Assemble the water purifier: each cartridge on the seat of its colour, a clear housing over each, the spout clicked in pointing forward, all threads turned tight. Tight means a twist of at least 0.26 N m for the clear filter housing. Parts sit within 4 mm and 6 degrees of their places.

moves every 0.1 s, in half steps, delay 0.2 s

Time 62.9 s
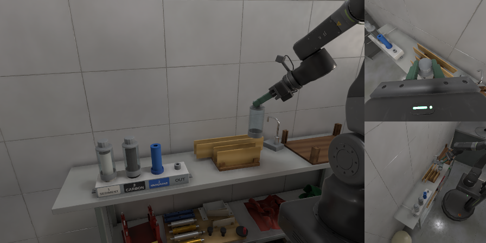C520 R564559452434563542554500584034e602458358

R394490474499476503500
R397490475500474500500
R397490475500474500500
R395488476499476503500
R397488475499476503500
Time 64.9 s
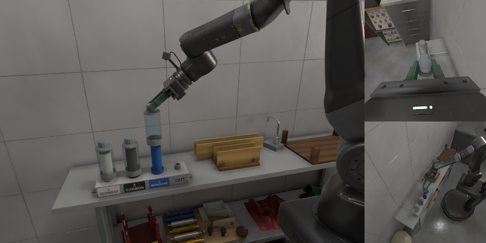C520 R469553428423563490487500599034e573464380

hold
hold
R504498499
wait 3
R504506502499500503500
R505516504
R505536504
R502556503498500501500
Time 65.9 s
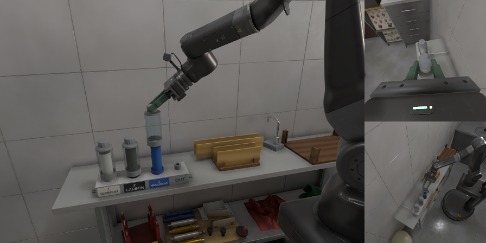C520 R470555429422562490487500599034e572464382

R502570506496500501500
R502574506496500501500
R503568505497500499500
R503554505497500499500
R504536502
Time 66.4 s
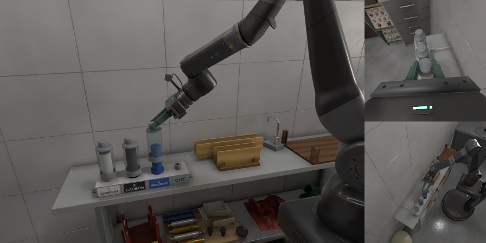C520 R469572430422562488487503599034e564469389

R503522498
R505510489
R503502483
R503504486503500501500
R503502493506500501500
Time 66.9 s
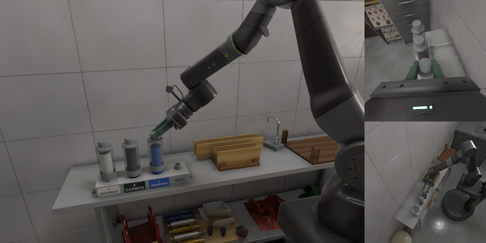C520 R470580430422562488487504599034e560472394

R502498499503500501500
hold
hold
R502500499503500501525
hold
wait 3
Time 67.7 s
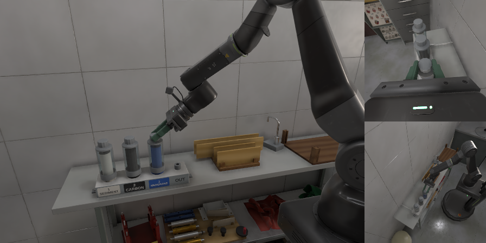C520 R470581428423562489487502599046e560472393

hold
R509486499
R517466501
R538452506502496499477
R562450514502490496500
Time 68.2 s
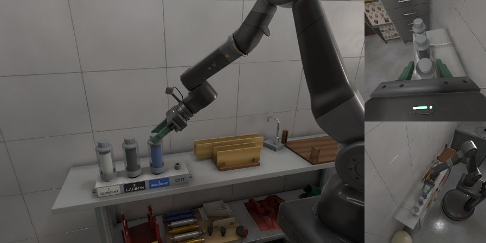C520 R470580429422562490487501599059e560471392

R578462523502482492500
R586482529502474489500
R585496530503468486500
R578504527504466485500
R575510527506464484500
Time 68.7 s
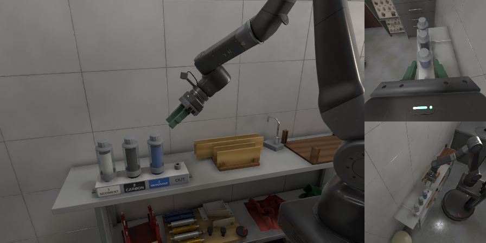C520 R487570434428566481475500597036e572466390

R575510527507464486500
R575508527508466487500
R574508525508466487500
R574508528508466487500
R574508528510466486500
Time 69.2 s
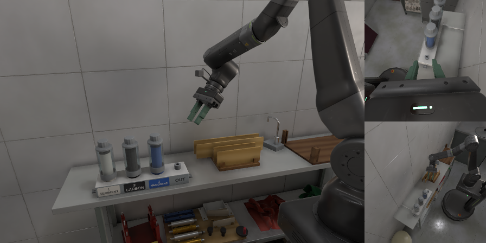C520 R510572443448578464442499582036e574469398

R574508528511466488500
R574508528512464489500
R575506530513464491500
R575506530513466491500
R573508531513466491500
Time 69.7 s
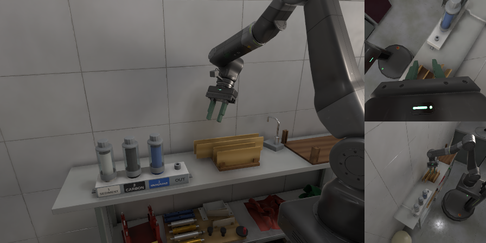C520 R528574451468585459421500561036e575470403

R573508531514466493500
R573506531514466493500
R573506531516466494500
R571506532517466496500
R573506533517466496500
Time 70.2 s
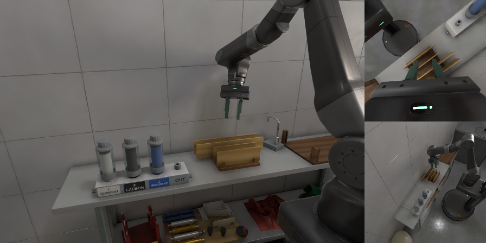C520 R549576460487592463405500532036e578471406

R570506533515466497500
R570506533515468497500
R571506535516468499500
R570504533517466501500
R570504533517466501500
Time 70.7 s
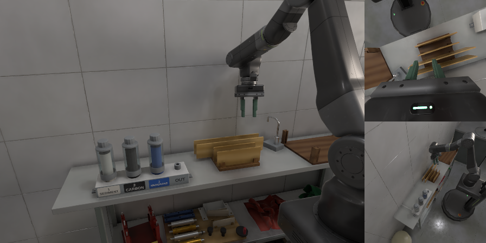C520 R570578471500597476400499496036e583471408

R570504533516466502500
R570506533515466504500
R571506535515466504500
R576508538515470504500
R583512541512474504500
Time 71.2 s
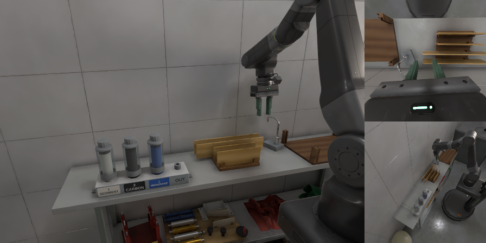C520 R589580481502600492407499464036e591470409

R574516535508482504500
R550522522504490502500
R528518510
R511508502
hold
